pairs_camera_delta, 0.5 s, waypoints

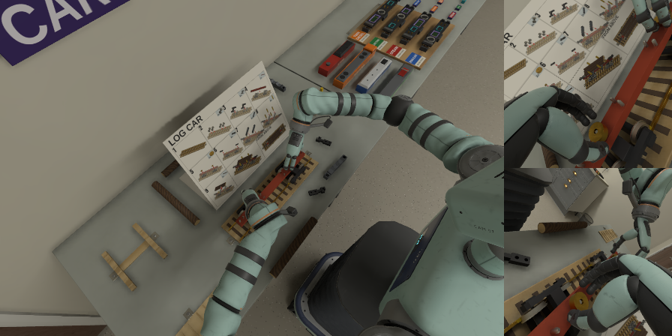R 132 -19 894, -1 55 83, -44 75 -50, 32, tips 12 17 104, 20 61 105, 5 62 105. L 0 115 825, 0 42 91, 49 79 -37, 32, tips 13 -17 104, 20 -62 105, 6 -62 105. Base. Camera 1711, -4 -49 -87

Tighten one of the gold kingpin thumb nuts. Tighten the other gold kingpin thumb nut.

R: position x=+0 y=+0 z=+3 rotation rx=-0.8 ry=-19.0 rz=-35.9 grip=-9 thumb thumb_x=+0 thumb_y=+2 thumb_z=+0 index index_x=-1 index_y=-5 index_z=+0 middle middle_x=+0 middle_y=-6 middle_z=+0 | L: position x=+1 y=+1 z=+1 rotation rx=-2.8 ry=-19.4 rz=-35.5 grip=-15 thumb thumb_x=+0 thumb_y=-8 thumb_z=+0 index index_x=+0 index_y=+7 index_z=+0 middle middle_x=+0 middle_y=+9 middle_z=+0 | base forward=+0 left=+0 turn_left=+0.0
